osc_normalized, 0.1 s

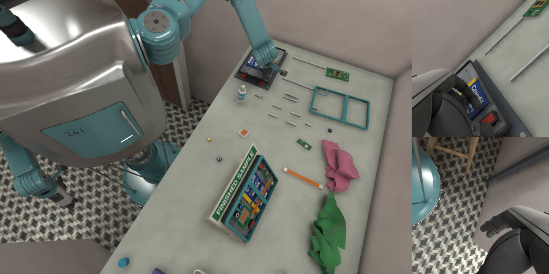R 92 -304 713, -58 -24 -78, 79 5 -61, 96, tips 15 -12 123, 21 106 124, 4 106 125. L 29 664 884, -1 3 -100, 59 -81 -3, 14, tips 18 -26 107, 18 -65 108, 6 -45 62. Base. Camera 491 171 1544, -41 17 -90, 42 91 -2

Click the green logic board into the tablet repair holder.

[0.000, 0.000, 0.000, 0.000, 0.000, 0.000, -1.00, 0.000, 0.000, 0.000, 0.000, 0.000, 0.000, 0.000, 0.000, 0.000, 0.111, -0.008, 0.044, -0.001, -0.003, -0.104, 0.51, 0.005, -0.013, -0.005, 0.005, 0.001, -0.006, 0.000, 0.006, 0.013, 0.000, 0.000, 0.000]
